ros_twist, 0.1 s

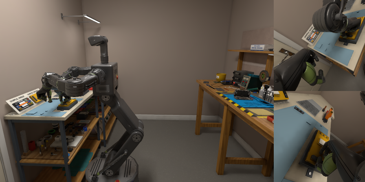R 378 51 37, 0 -3 -100, -10 -99 3, 2, tips 17 36 101, 18 62 108, 7 43 74, -10 40 66, -21 39 59. L 382 291 133, 0 0 -100, -85 52 0, 19, tips 17 -23 107, 17 -71 108, 6 -43 74, -10 -41 66, -21 -40 59. Base. Camera -300 1425 518, 4 -97 -25, -100 -4 -1

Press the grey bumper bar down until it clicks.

right_twist: {linear: {x: 0.000, y: 0.000, z: 0.000}, angular: {x: 0.00, y: 0.00, z: 0.00}}
right_gripper: {position: 0.013}
right_thumb: {thumb_x: 0.000, thumb_y: -0.011, thumb_z: 0.013}
right_index: {index_x: 0.000, index_y: 0.000, index_z: 0.000}
right_middle: {middle_x: 0.000, middle_y: 0.000, middle_z: 0.000}
right_ring: {ring_x: 0.000, ring_y: 0.000, ring_z: 0.000}
right_little: {little_x: 0.000, little_y: 0.000, little_z: 0.000}
left_twist: {linear: {x: 0.000, y: 0.000, z: 0.000}, angular: {x: 0.00, y: 0.00, z: 0.00}}
left_gripper: {position: 0.019}
left_thumb: {thumb_x: 0.000, thumb_y: 0.000, thumb_z: 0.000}
left_index: {index_x: 0.000, index_y: 0.000, index_z: 0.000}
left_middle: {middle_x: 0.000, middle_y: 0.000, middle_z: 0.000}
left_ring: {ring_x: 0.000, ring_y: 0.000, ring_z: 0.000}
left_little: {little_x: 0.000, little_y: 0.000, little_z: 0.000}
cmd_vel: {linear: {x: 0.000, y: 0.000}, angular: {z: 0.00}}
